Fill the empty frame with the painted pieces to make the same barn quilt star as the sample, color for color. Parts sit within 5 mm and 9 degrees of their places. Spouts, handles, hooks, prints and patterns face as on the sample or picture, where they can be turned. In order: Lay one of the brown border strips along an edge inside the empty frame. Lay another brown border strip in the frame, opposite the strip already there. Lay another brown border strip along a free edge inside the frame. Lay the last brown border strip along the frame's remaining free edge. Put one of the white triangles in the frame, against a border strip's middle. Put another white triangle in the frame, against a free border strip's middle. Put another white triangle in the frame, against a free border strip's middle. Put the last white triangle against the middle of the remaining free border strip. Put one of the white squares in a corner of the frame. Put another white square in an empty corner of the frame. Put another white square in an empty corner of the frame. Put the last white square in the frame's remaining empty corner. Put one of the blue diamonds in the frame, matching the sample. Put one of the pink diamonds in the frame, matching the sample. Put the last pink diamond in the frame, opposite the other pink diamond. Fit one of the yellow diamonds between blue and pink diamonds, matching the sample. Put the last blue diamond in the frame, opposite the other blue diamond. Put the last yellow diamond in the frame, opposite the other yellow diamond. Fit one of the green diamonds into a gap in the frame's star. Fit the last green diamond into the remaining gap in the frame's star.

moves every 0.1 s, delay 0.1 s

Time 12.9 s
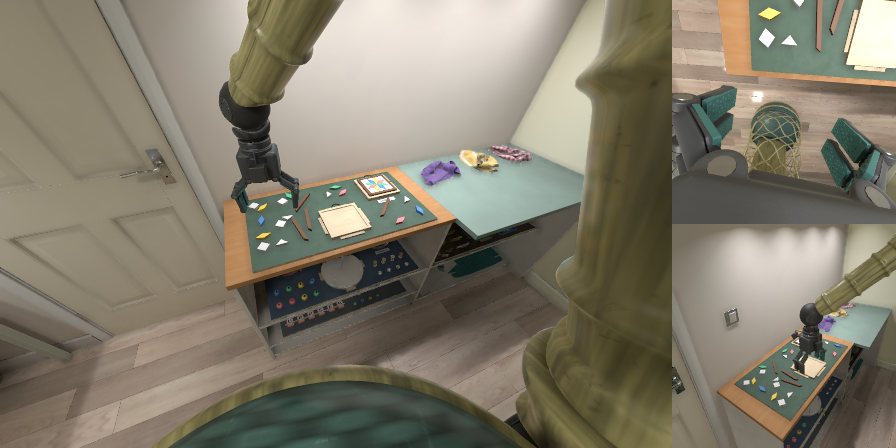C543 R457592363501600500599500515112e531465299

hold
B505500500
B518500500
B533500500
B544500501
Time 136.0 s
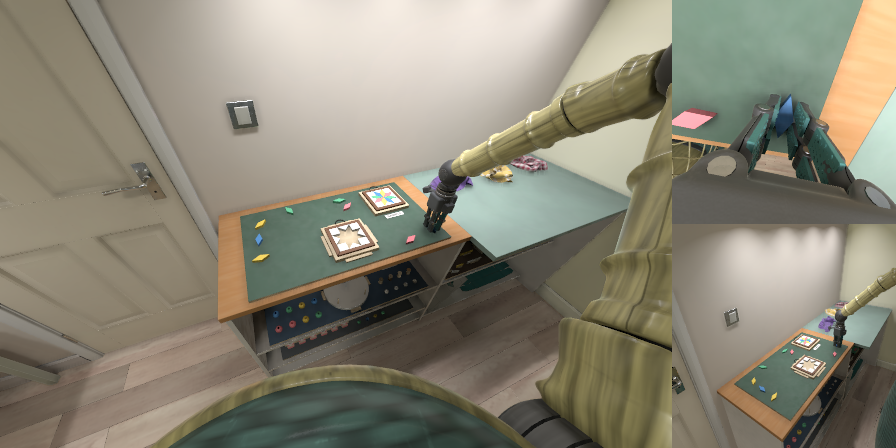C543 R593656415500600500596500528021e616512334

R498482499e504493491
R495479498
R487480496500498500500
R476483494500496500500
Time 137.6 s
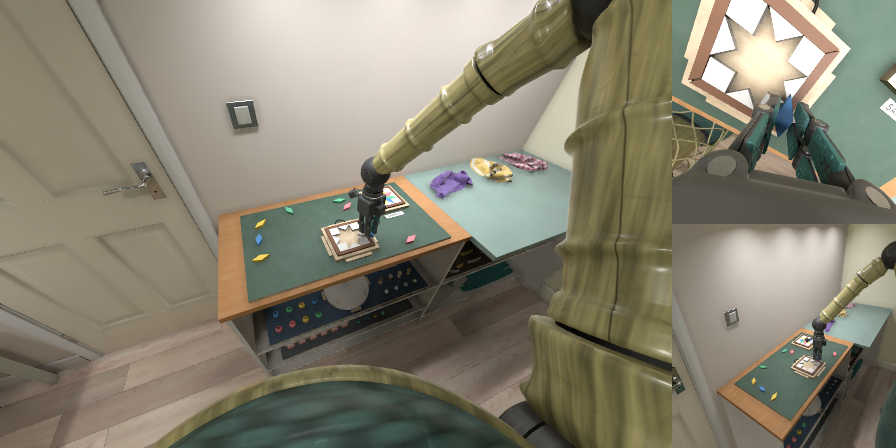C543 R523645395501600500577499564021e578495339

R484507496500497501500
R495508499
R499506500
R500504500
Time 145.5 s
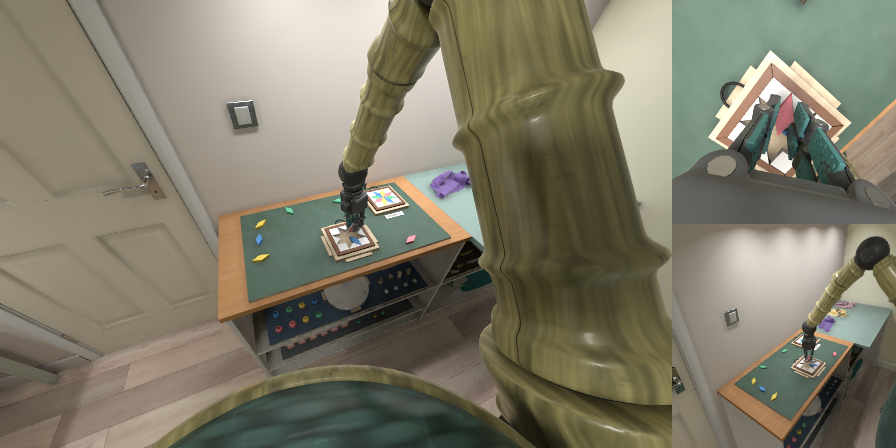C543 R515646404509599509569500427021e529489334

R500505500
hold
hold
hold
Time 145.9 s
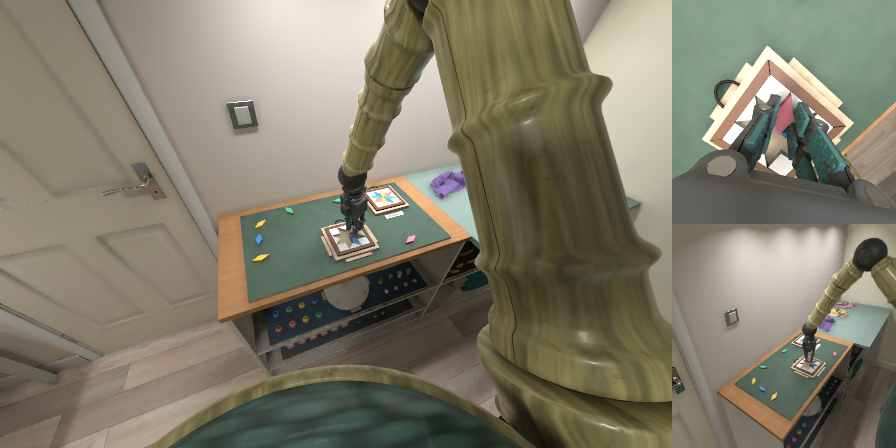C543 R515648404509599509569500428021e528490334

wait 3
R500501500
R500502500500501500500
R500503499
R499503499
R498502498
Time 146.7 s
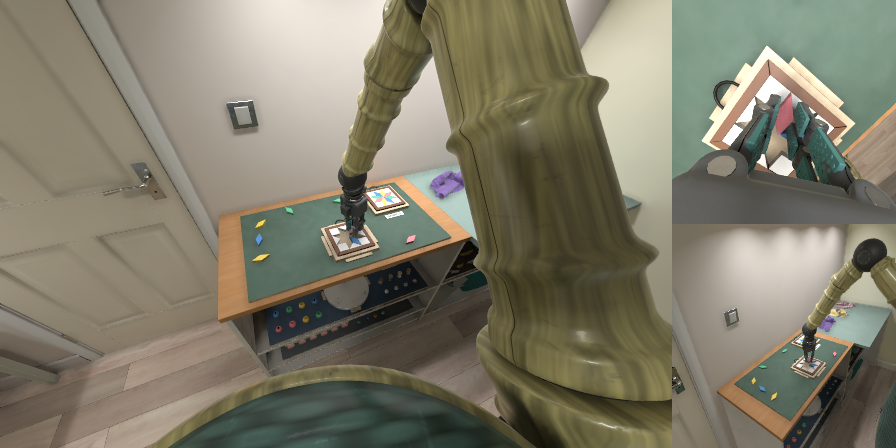C543 R515649404509599509568500427021e528491335

hold
R498500498
R499500499499500501500
R500501500498500502500
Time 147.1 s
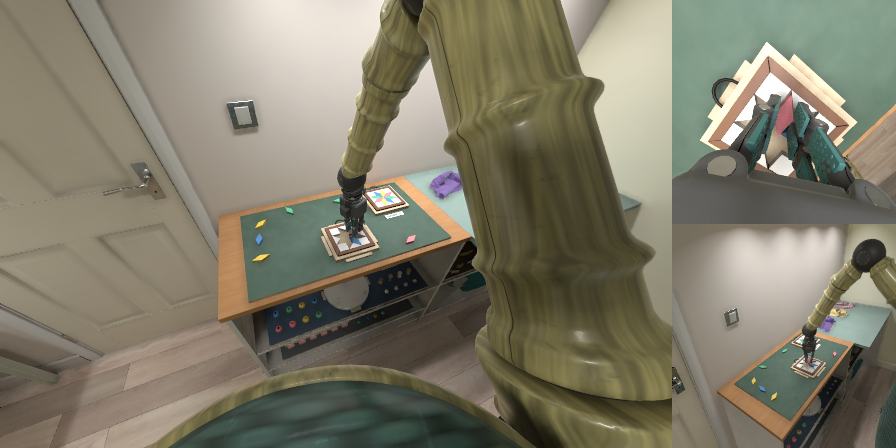C543 R515650403509599509568500427021e527491335

R501503501497500503500
R501504501496500505500
R501503501495500505500
R503502502496500505500
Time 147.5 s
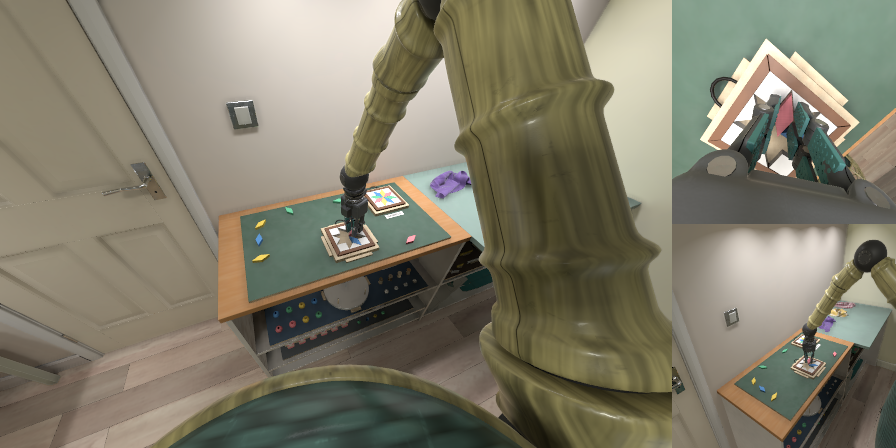C543 R515651403505600505568500427021e534492338

R503501502497500503500
hold
R499500499500500500510
R499499499500500500505
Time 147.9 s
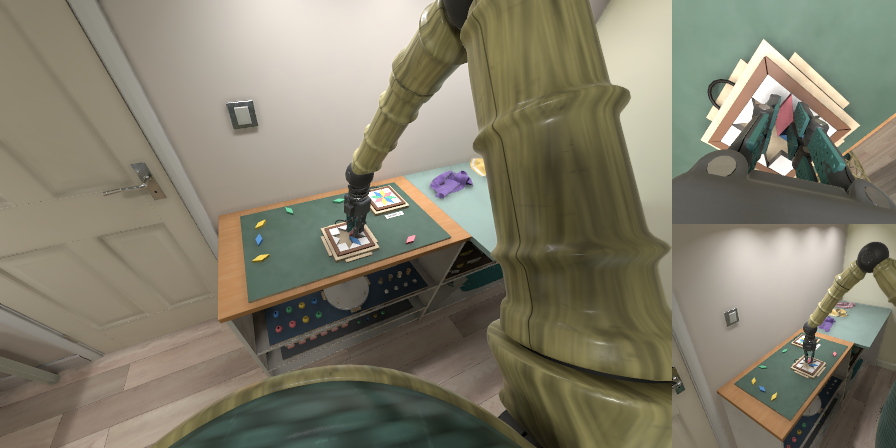C543 R516651404500600500568500427021e542494341

R500499500
hold
hold
hold
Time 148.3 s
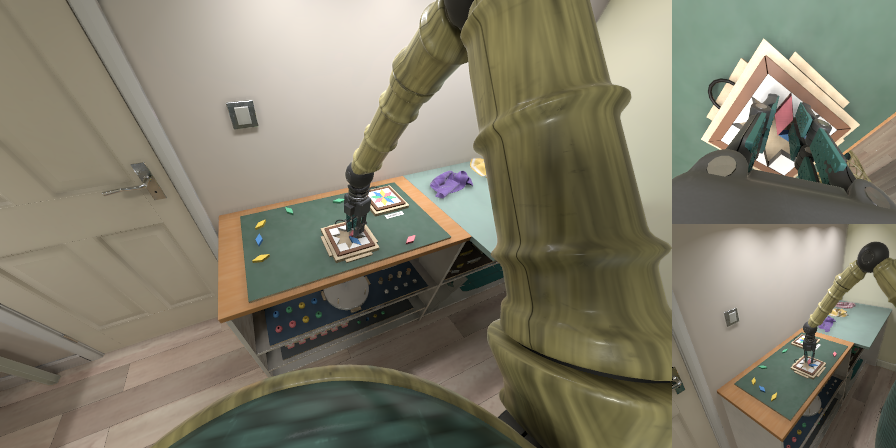C543 R516651404500600500568500427026e542494341

R500496500500500500512
R501493499
R505489499
R513488498
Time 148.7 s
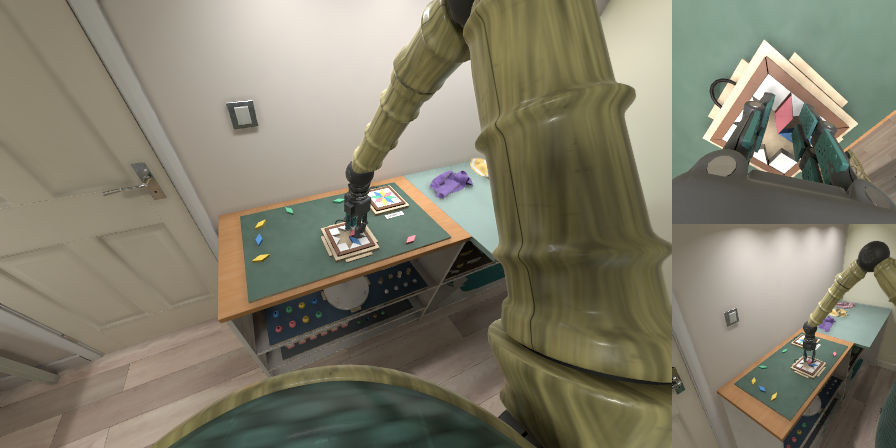C543 R516650404500600500568500427038e543493340

R529491496
R544496495
R556498494e541494494
R563500492500501500500e546496493
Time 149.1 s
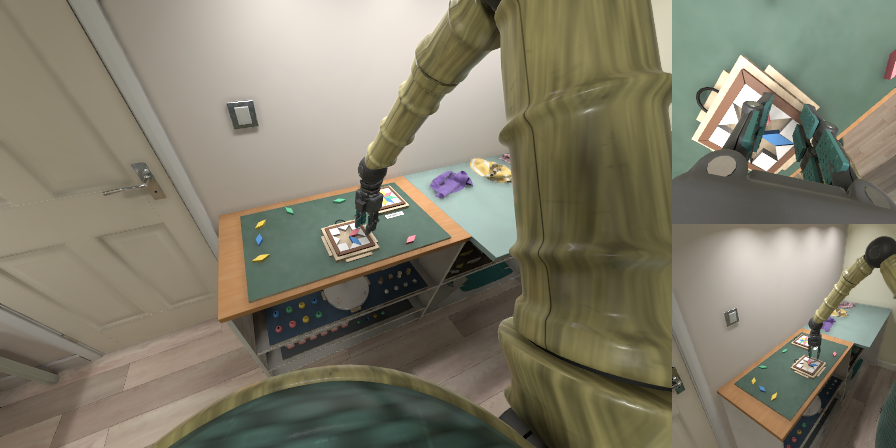C543 R528646403500600500568500427038e551490337

R565500492e545497492
R562500492e542498491
R553502494500501499500e535500493
R542504495e526502495
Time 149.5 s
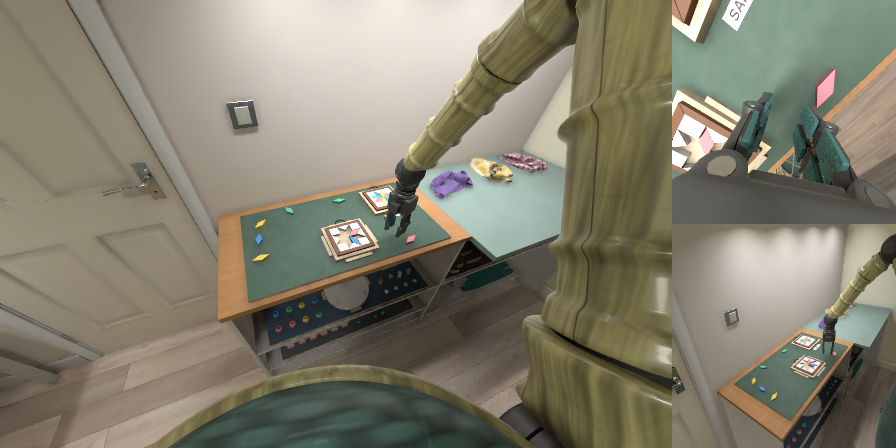C543 R555646399499600500568500426038e572488334

R526506497e515503499
R512507498e505504503
R503506499e499503504
R500504500e497503503
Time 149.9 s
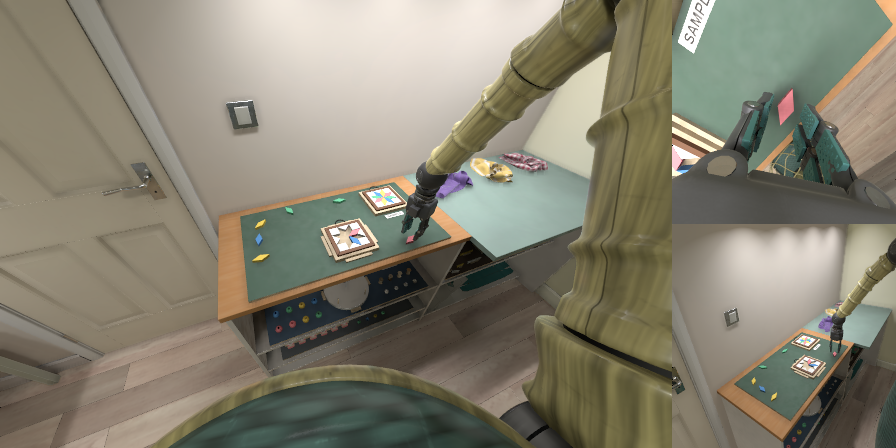C543 R568648398500600500567500426038e580490333

R500502500e498502502
Re499501501
R499500500
hold
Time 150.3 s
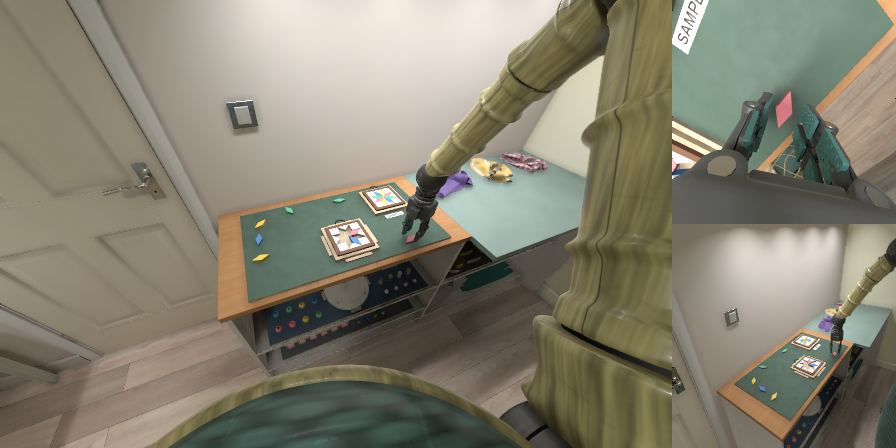C543 R569649398500600500567500426038e580490334

hold
hold
R500504500500500500495
R500509499
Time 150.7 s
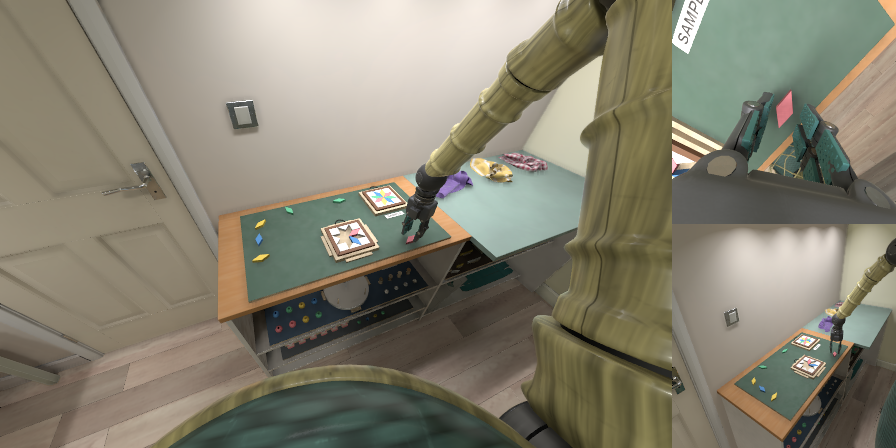C543 R568650398500600500567500426038e580490334

R500511499
R500511500
R499508500
R499505500
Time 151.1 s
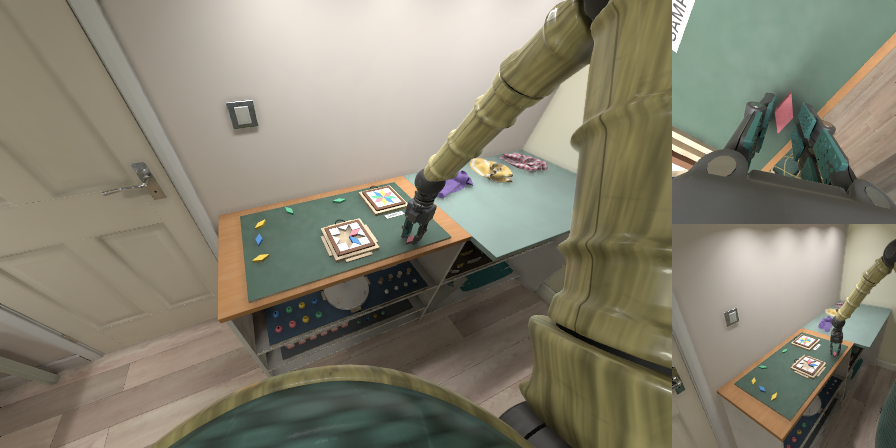C543 R569654398500600500567500426033e579493336

R500503500
hold
hold
R499499500500500500484
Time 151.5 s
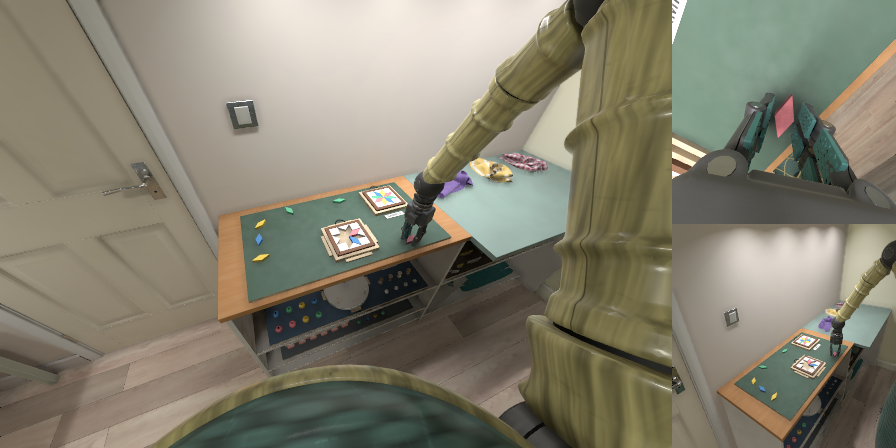C543 R569656398500600500567500426033e579494338

hold
hold
hold
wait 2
R500495499
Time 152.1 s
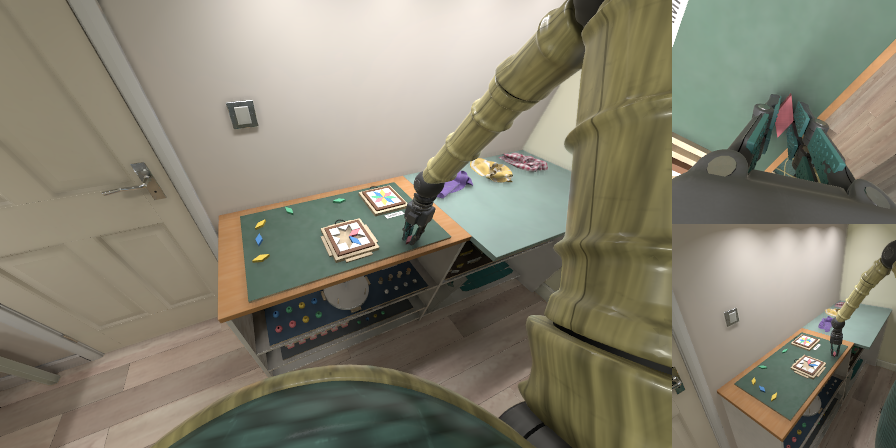C543 R568656398500600500567500426021e579494338

R500489499
R499483499
R496479500
R488480499499500501500
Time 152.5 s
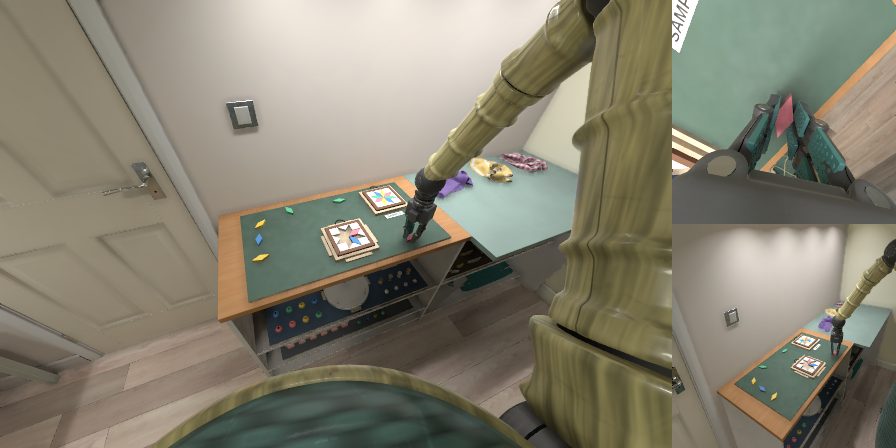C543 R568652398500600500567500426021e579491335

R477484498
R462490498499500502500
R449496496498500502500
R441499495497499502500e474501507
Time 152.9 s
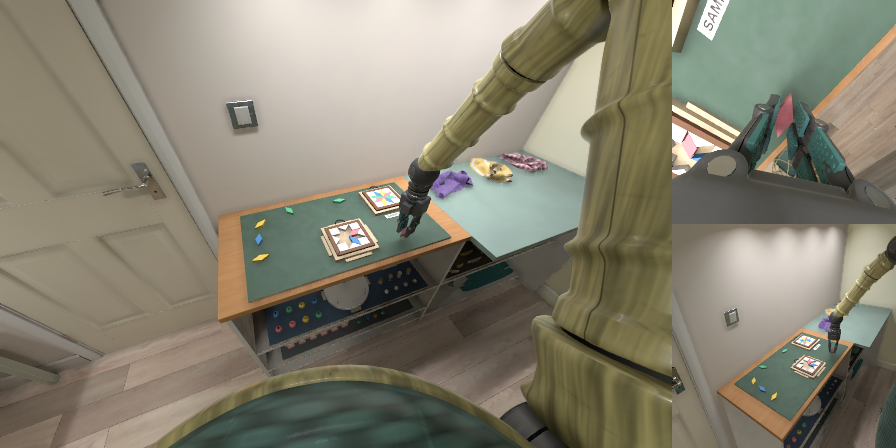C543 R558645397498600499567500426021e574487332

R437500496497499503500
R437499496498499504500
R437499495498500504500
R439500495498500503500e475505507
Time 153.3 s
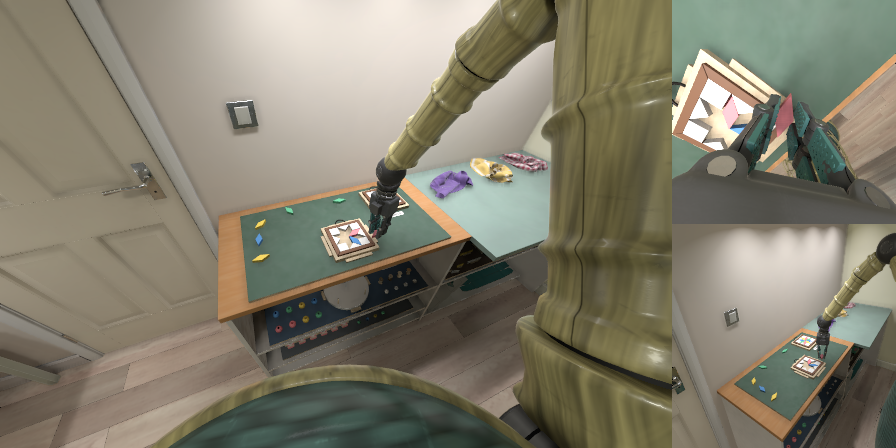C543 R532645395495600495568499427021e561488335

R444501496498499503500e478507507
R457502498498499503500
R471504498
R485505499
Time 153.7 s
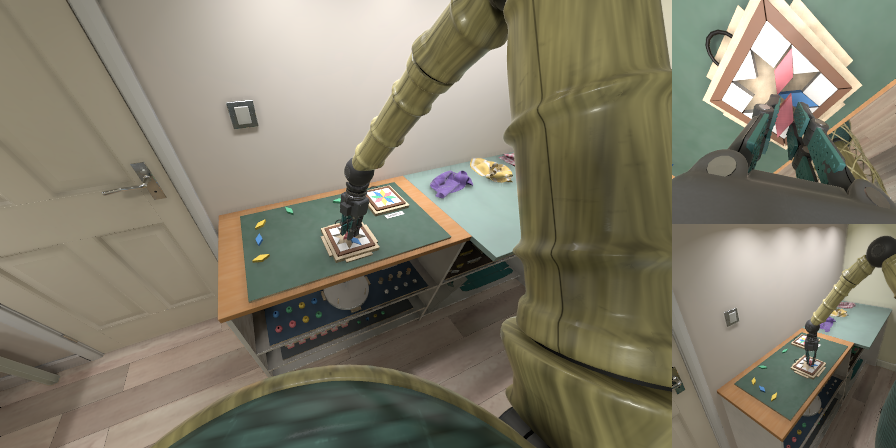C543 R508645393492599492568499427021e550490337

R495506500500500501500
R499505500
R500504500
hold
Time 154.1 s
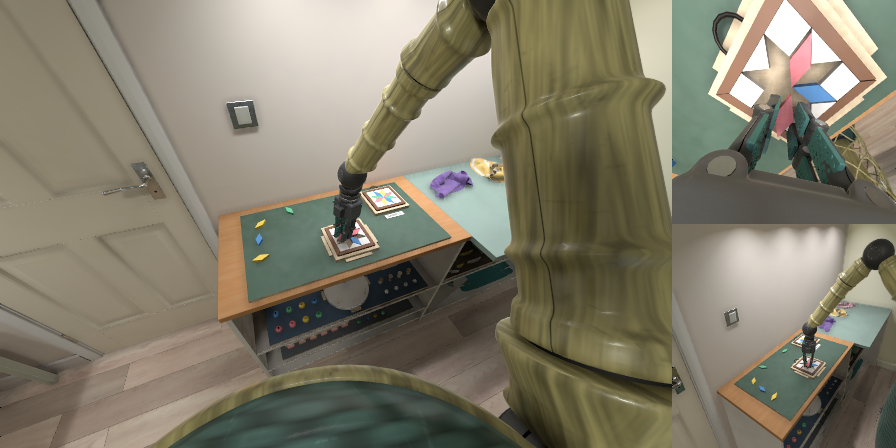C543 R504648393491599491569500427021e548492339

hold
hold
hold
hold
hold
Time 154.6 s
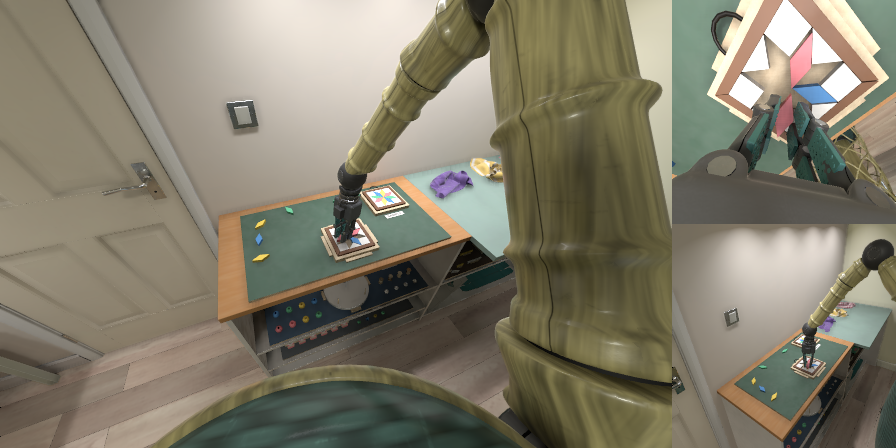C543 R504648393491599491569500427021e548492339

R500501499
R499503499
R499503499
R500503500
R501502501
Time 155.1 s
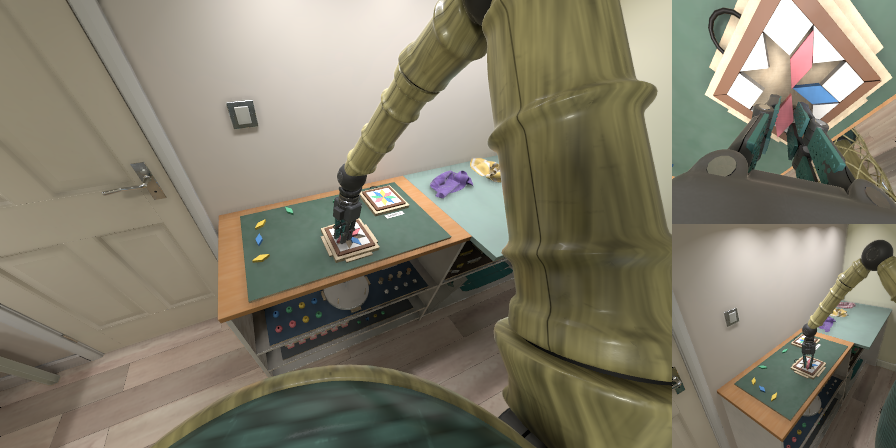C543 R504649392491599491569500427021e547493340

R502501502
R502500502
R501500501
R500501500501501499500
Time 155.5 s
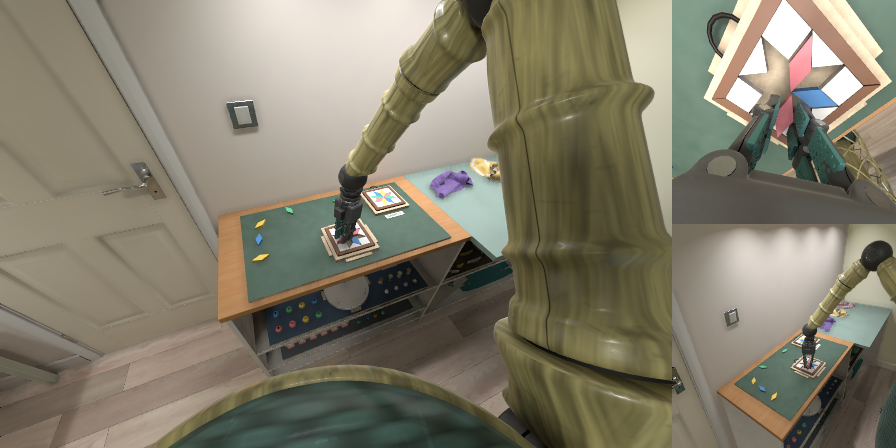C543 R505650393491599491569500427021e548493340

R499502499503501497500
R498502499504500496500
R498501499505500495500
R499501498504500495500
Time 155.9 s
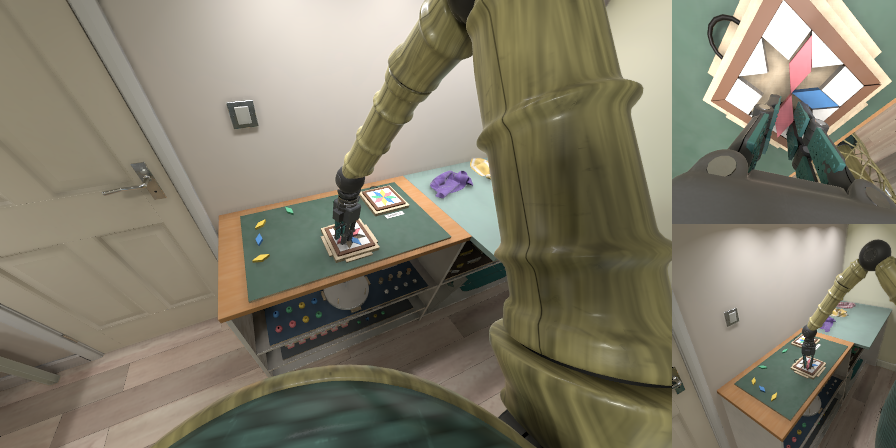C543 R505651393495600496568500427021e542492339

R499502498504500496500
R499501499
R500500500501500499510
R500499500500500500505
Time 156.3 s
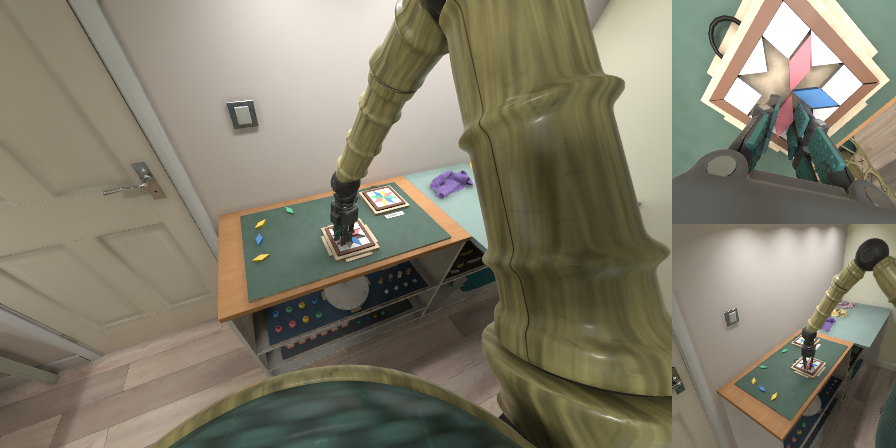C543 R504651393500600500568500427021e533491336

hold
hold
R500500500
hold
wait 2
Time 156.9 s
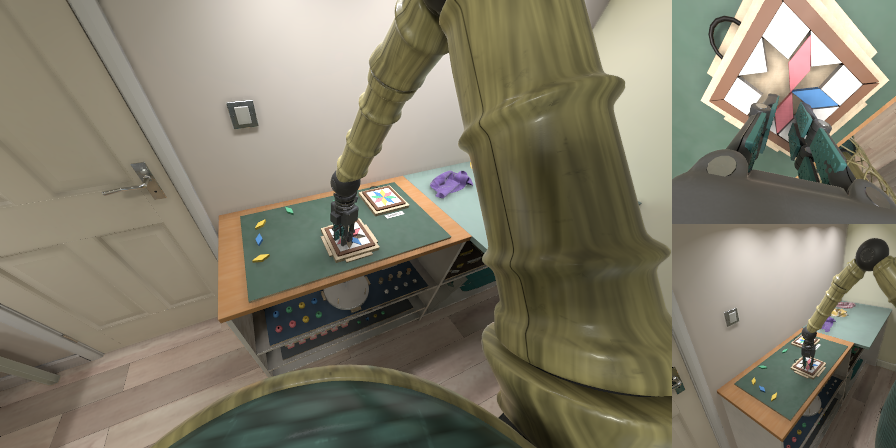C543 R504651393500600500568500427026e533491336

R499496500500500500512
R498492499
R493489498
R484488496500501500500
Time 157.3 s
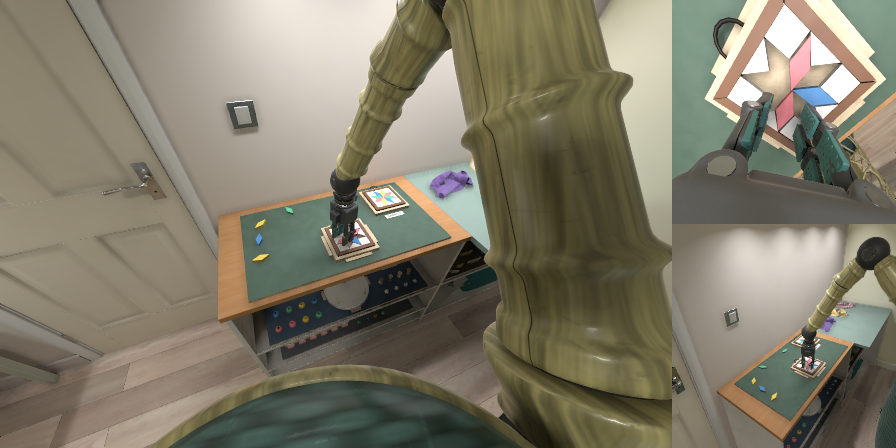C543 R504649392499600500568501427039e533490335

R467491492500503499500e478496491
R451495488500505499500e465500490
R440498485500506500500e455503487
R434500483500506501500e452505485
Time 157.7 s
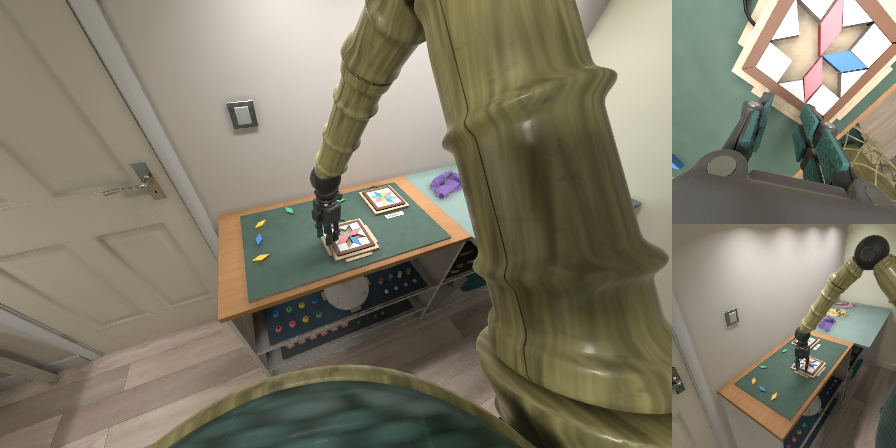C543 R490646389500600500565500424038e523488331

R432500483500507500500e453507485
R432500484500507500500e465509491
R433500484500506501500e479511500
R436500484499506501500e488513507
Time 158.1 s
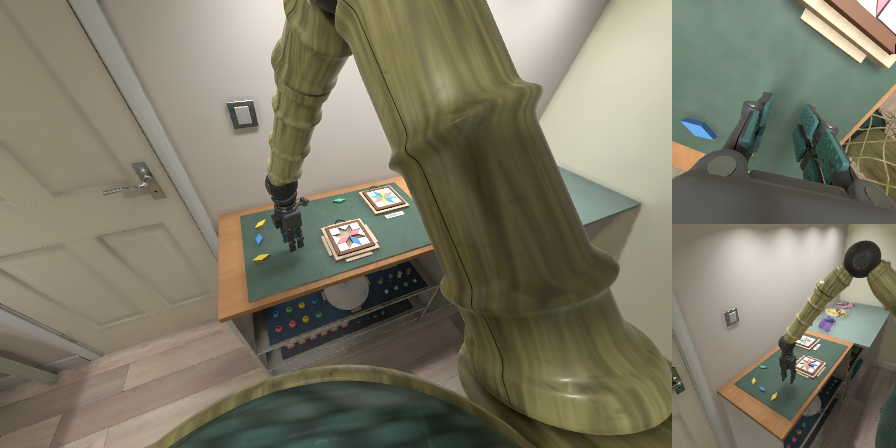C543 R458646381501600500556500417038e504491325

R443501486500506501500e493515512
R453504488500505501500e496516514
R470506493500503501500e498514512
R485507497e500511510
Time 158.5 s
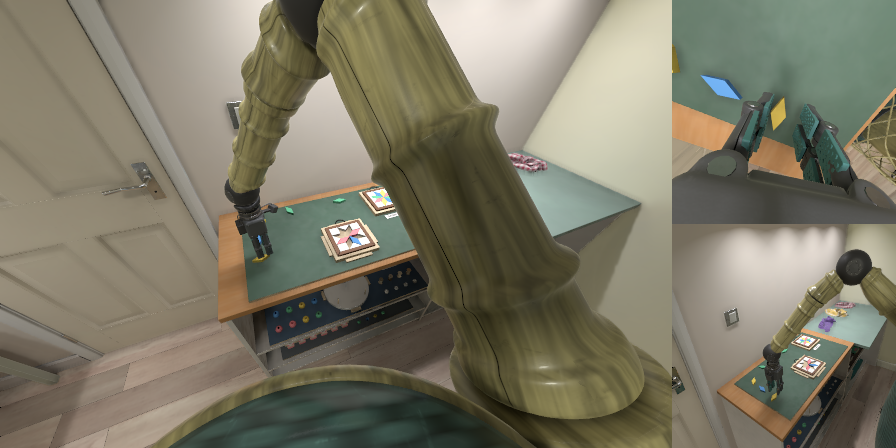C543 R434647375501600500549500413038e499497328

R495506499e503507509
R499505500e504505508
Re503503505
R501501500
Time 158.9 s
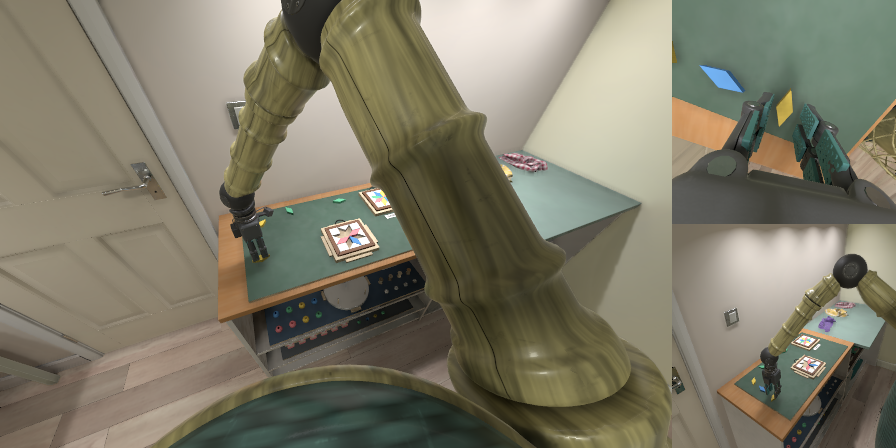C543 R432650375500600500549500413038e499501332

hold
hold
R500500500
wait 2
R500504500500501500495
R500509500
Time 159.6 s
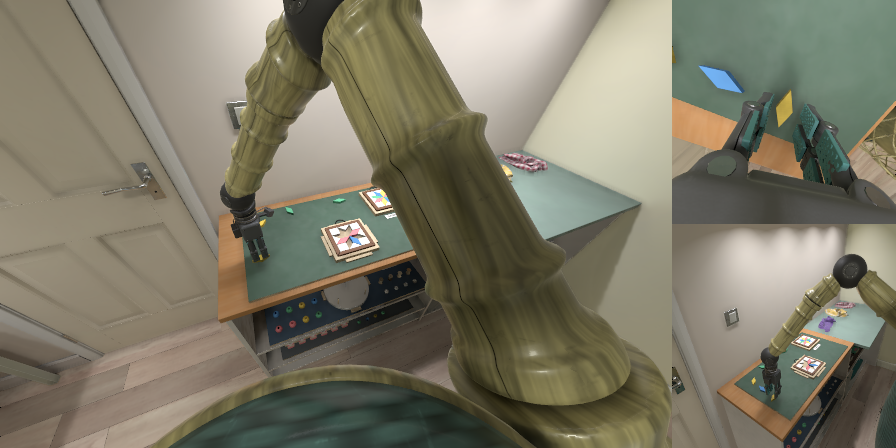C543 R432650375500600500549500413038e499501332

R500512499e499508506
R500512499e502509509
R501509500e503508508
R500506500e503506507
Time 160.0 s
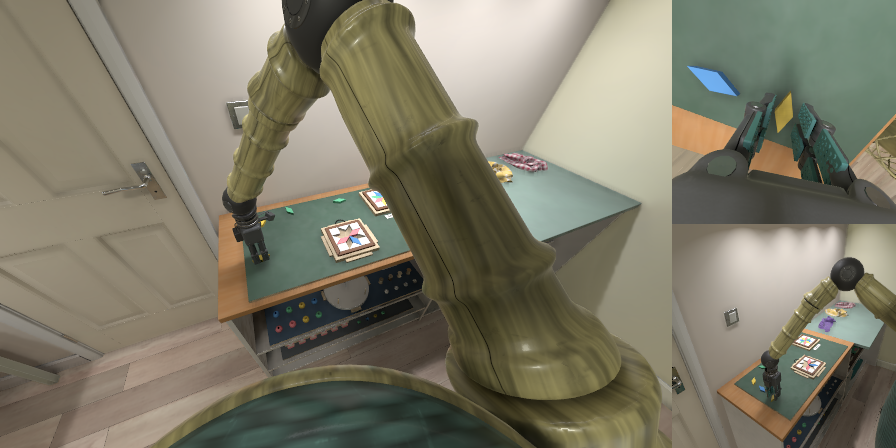C543 R432654374500600500548500412033e499504335

R500503500e503504505
hold
hold
R500500499500500500484
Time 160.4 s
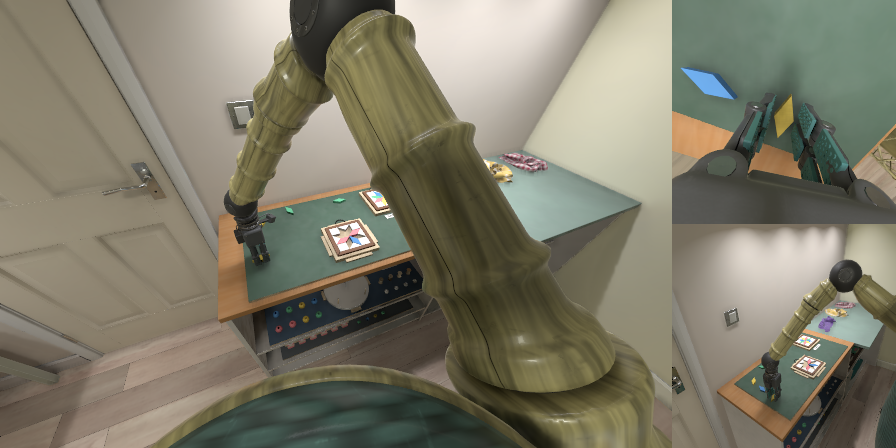C543 R432656375500600500548500412033e500506337

hold
hold
hold
hold
hold
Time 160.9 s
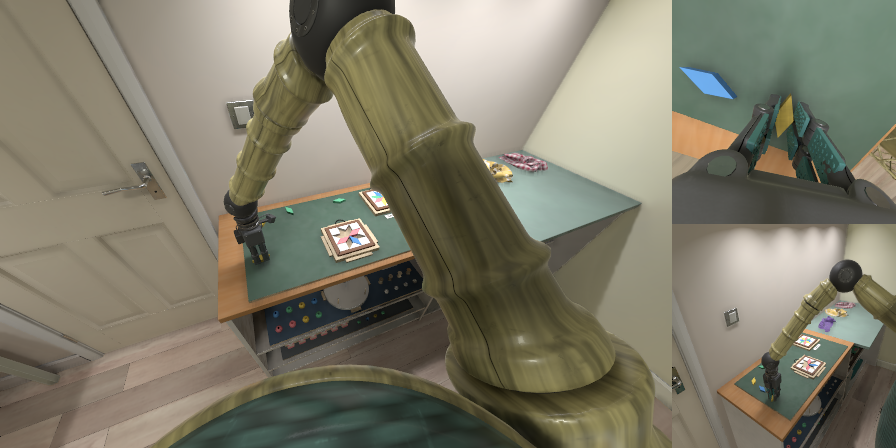C543 R432656374500600500548500412021e500506337

R500494500
R500489500
R500483500
R503479500500499500500
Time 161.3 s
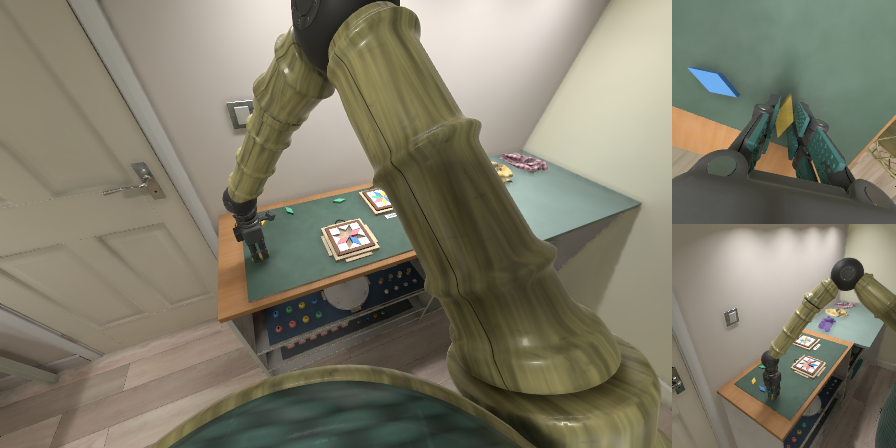C543 R432653375500600500548500412021e501504336

R512480502499495500500
R523484504499491500500e531491507
R539491508498486500500e544494515
R552497510497481500500e553498519
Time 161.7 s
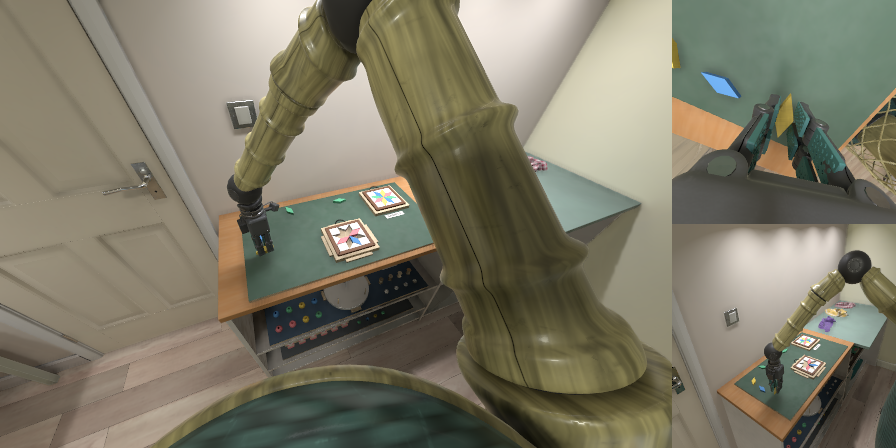C543 R439645376500600499556500417021e509499336

R559500511497478500500e561501521
R562500512497477500500
R563500513497476501500
R562500512497476501500e569510513
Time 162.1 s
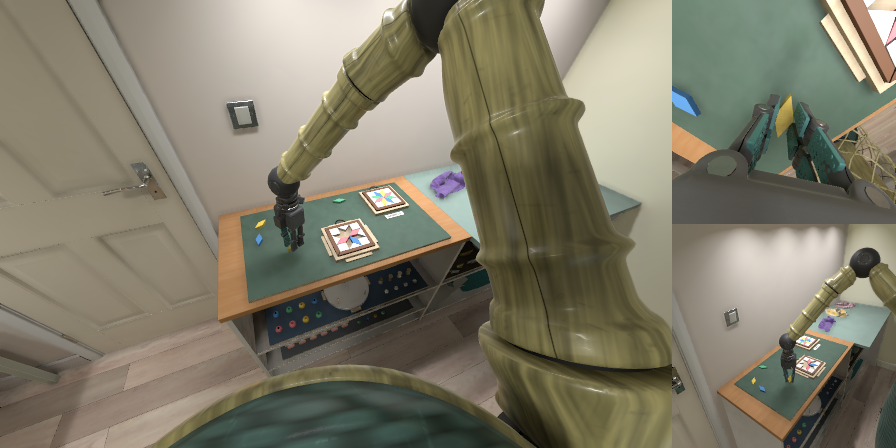C543 R465645381500600495581497441021e535499344

R562500511497477501500e569512510
R562500512497477501500e568513506
R559501511497477502500e564515503
R555501511497479502500e559515499
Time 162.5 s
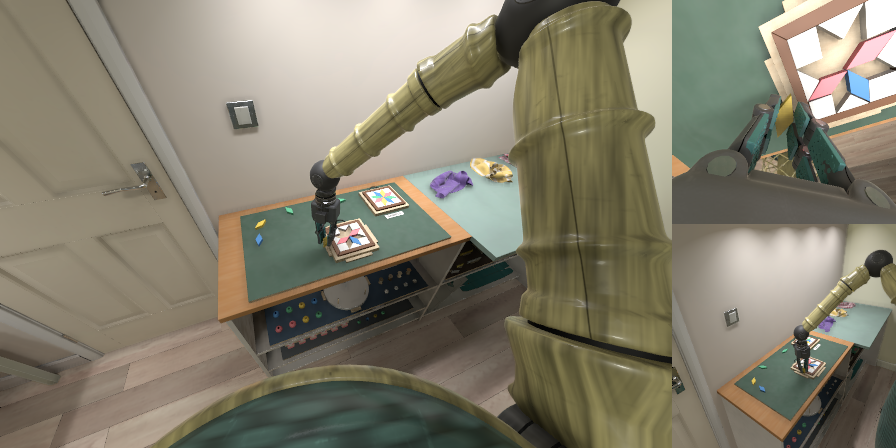C543 R493645386499600490596498473021e566504348

R543503508498484501500e543514499
R529505505499489500500e527511500
R514506503499494499500e511507501
R504506501e502504502
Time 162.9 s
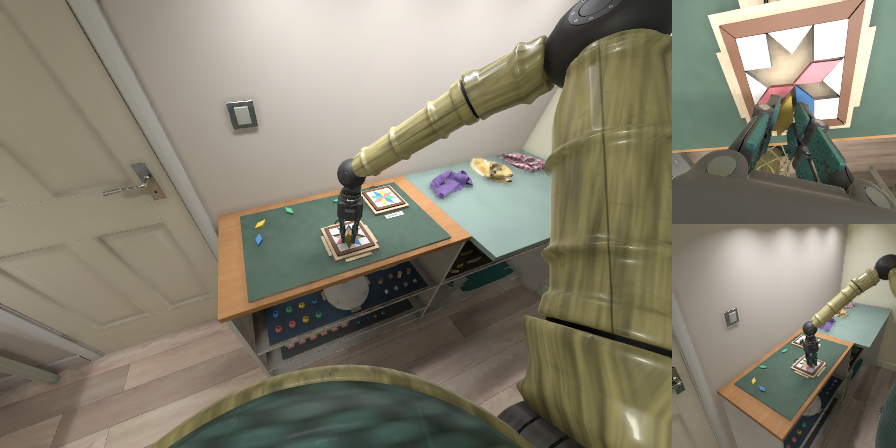C543 R509646390499599487600500495021e586510348

R500505500500500500500e499502502
R500503500
R500501500
hold
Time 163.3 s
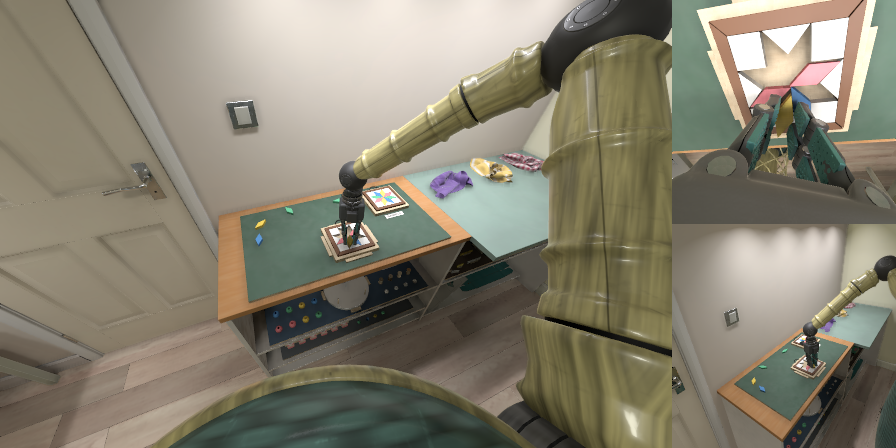C543 R510649390500599487600500496021e586511349

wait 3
R499500500
R498501500
R498502500
R499503500
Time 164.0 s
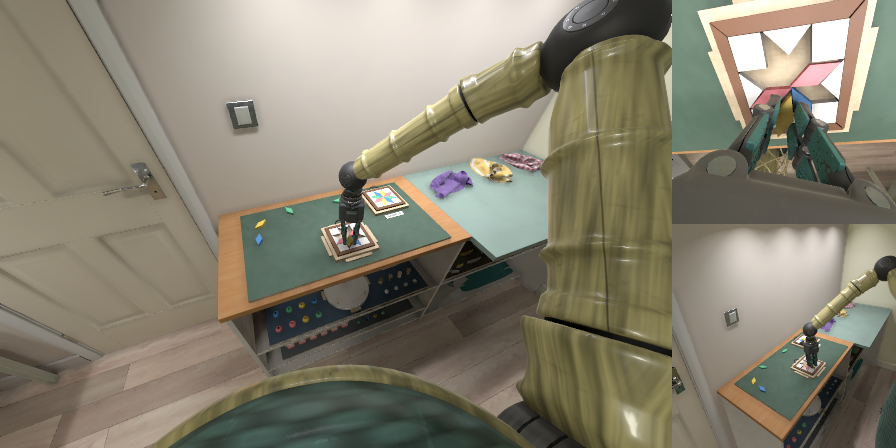C543 R510649390500599487600500496021e586511349

R500503501
R500501503
R500500504
R500500503
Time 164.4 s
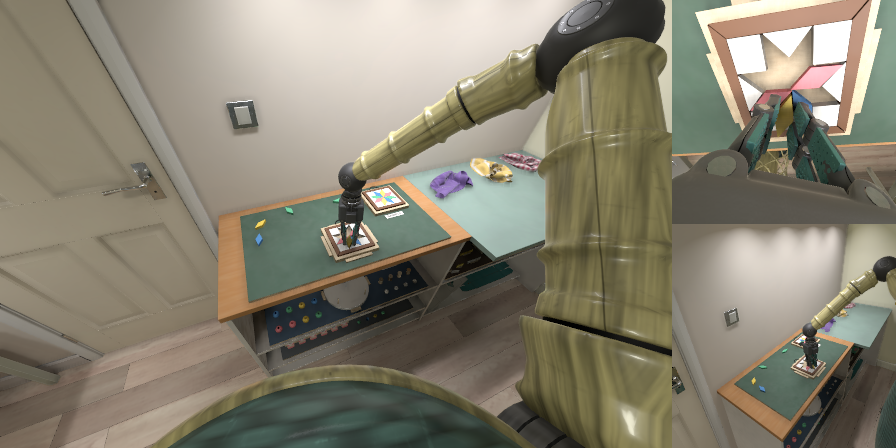C543 R510650390500599487600500495021e586512349

R500501501501499500500
R499502499503499500500
R499502498505500500500
R499501499507501499500
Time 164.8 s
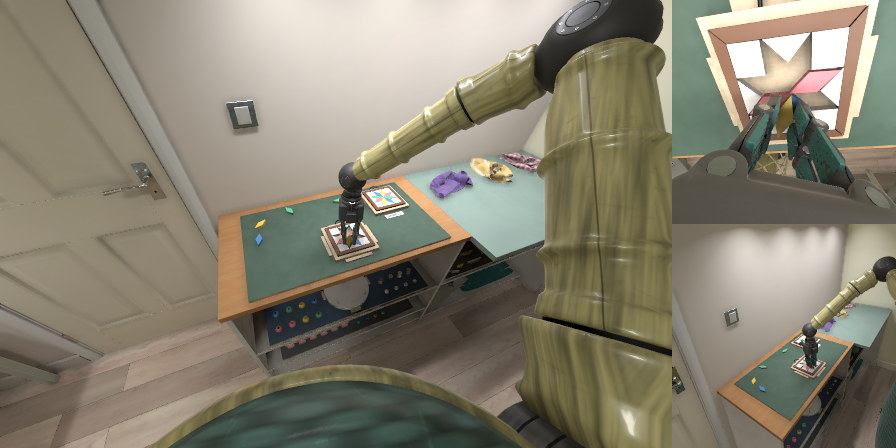C543 R509650391500599489600500496021e585512349

R500501498507500499500
R499501497506500500500
R500501498504500500500
hold
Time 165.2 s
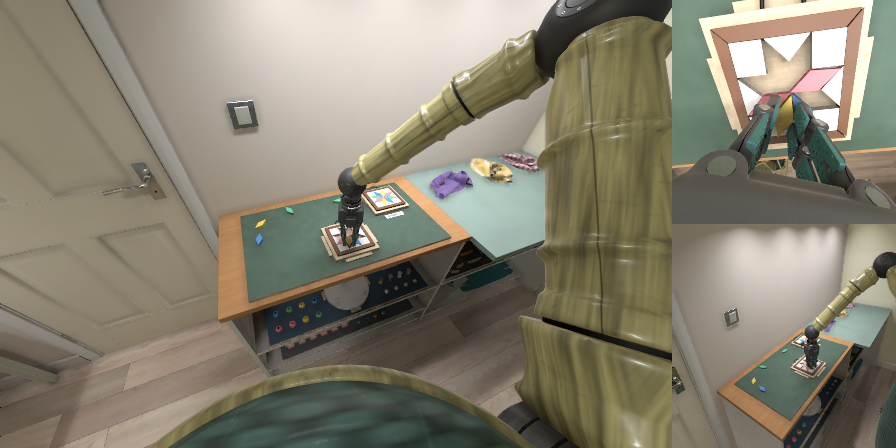C543 R509651391500600498600500496021e580506347

R500499500500500500510
R500500500500500500505
hold
R499500499
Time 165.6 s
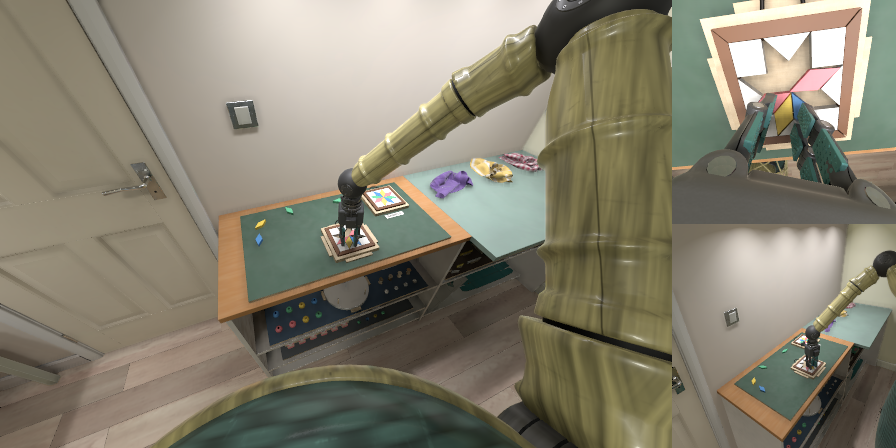C543 R509651390500600500600500496030e579505346

hold
hold
hold
R500496500500500500512e505501499
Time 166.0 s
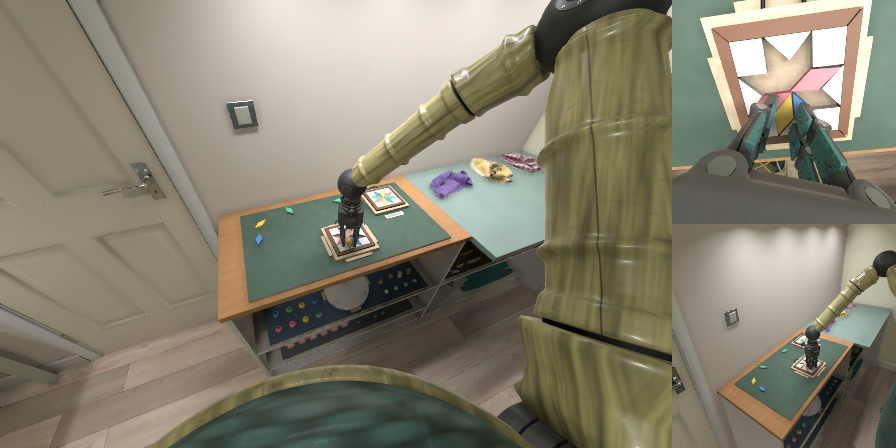C543 R509651390500600500600500496026e579505346

R499492500
R494489500
R485488501500499500500
R468492503500497500500
